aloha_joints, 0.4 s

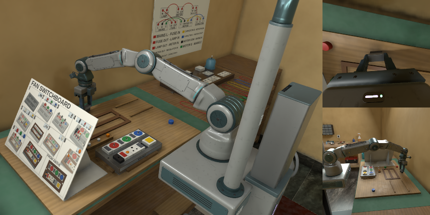R joints -1 72 24 42 -24 69 4, 760 112 877, 0 0 -100, 24 -97 0, 44. Torso joints 564. Base. Camera -274 821 1578, 53 -69 -48, -75 -65 10
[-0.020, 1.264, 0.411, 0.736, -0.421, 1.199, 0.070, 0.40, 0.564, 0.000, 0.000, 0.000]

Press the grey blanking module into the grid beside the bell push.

[0.063, 1.023, 0.470, 1.113, -0.440, 1.104, 0.018, 0.31, 0.563, 0.000, 0.000, 0.000]
